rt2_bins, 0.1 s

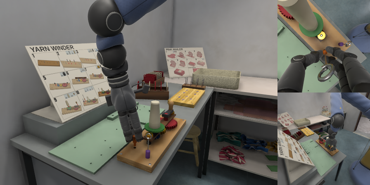R 547 -493 67, -15 -15 -98, -59 81 -3, 0, tips 0 -12 176, 15 15 178, -15 3 175. Base. Camera 320 -13 373, 38 -88 -29, -92 -39 0

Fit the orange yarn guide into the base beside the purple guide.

0 129 127 127 128 128 126 255 128 128 128 128 128 128 128 128 128 128 128 128
